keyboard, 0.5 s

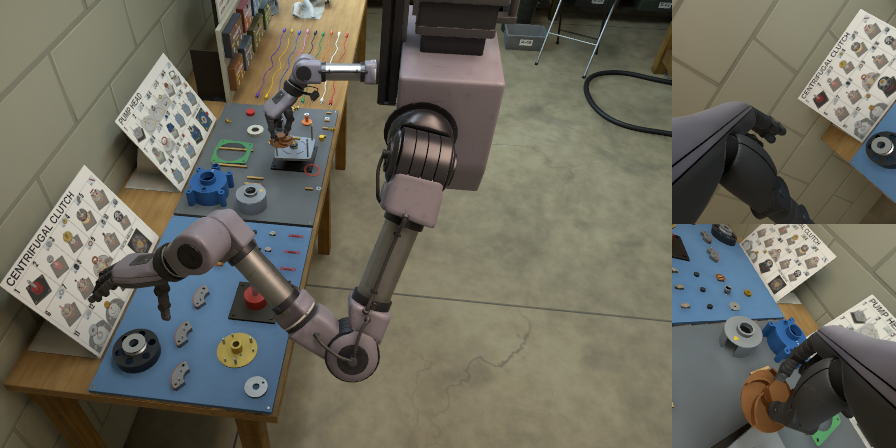R -175 1049 1466, 0 100 0, -89 1 -46, 9, tips 14 30 124, 22 63 125, 5 45 63, -12 43 56, -28 40 51. L -362 825 637, -29 94 -16, 91 21 -36, 96, tips 15 12 123, 26 -105 124, 5 -106 125, -16 -106 122, -40 -102 103. Base. Camera 1213, 0 70 71, 100 0 0

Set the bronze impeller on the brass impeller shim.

R> d25 f12 w72 q29 x9
